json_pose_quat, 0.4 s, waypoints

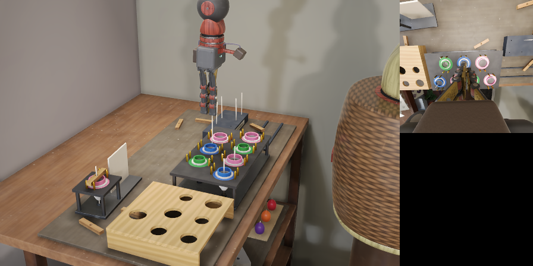R 545 15 204, 3 0 -100, 0 -100 0, 1. Base. Camera 89 1158 687, 36 -84 -41, -92 -39 0
{"arm": {"position": [0.545, 0.015, 0.204], "rotation": [0.000, -1.000, -0.002, -0.014], "gripper": 0.001}, "base": [0.000, 0.000, 0.000]}

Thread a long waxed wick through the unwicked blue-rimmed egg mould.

{"arm": {"position": [0.545, 0.024, 0.157], "rotation": [-0.001, -1.000, -0.002, -0.019], "gripper": 0.000}}
